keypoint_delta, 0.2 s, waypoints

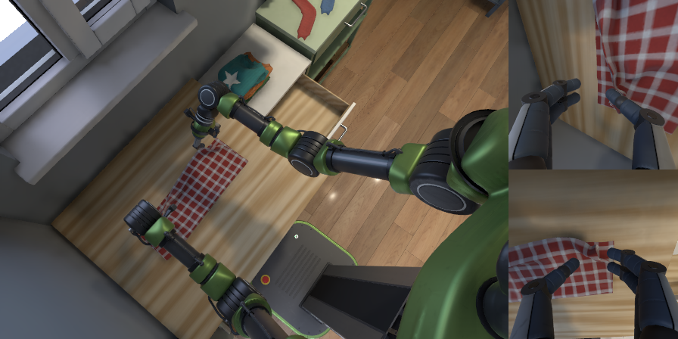R -140 1072 433, 0 100 1, 60 -1 80, 40, tips 0 -29 146, 12 28 147, -12 28 147. L -317 1078 141, -40 87 31, 62 50 -61, 36, tips 0 27 145, 12 -26 147, -12 -26 146. Base. Camera 1918, 3 96 28, 100 -3 0

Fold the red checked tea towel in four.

R501501499504501503497501498t500506499i500496499m500496500 L502502498495496506498499496t500495498i500504499m500504499 B500500500
